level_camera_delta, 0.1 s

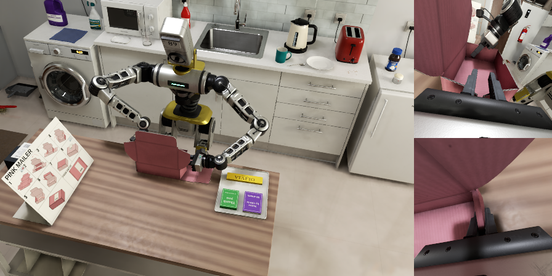R -306 1346 1349, -11 86 -50, -98 0 21, 10. L -94 1304 1338, -95 17 25, 26 0 97, 26. Base. Camera 1373, 2 65 76, 100 -3 0

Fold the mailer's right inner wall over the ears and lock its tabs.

R500493498495499501499 L500506501500500499501 B500500500
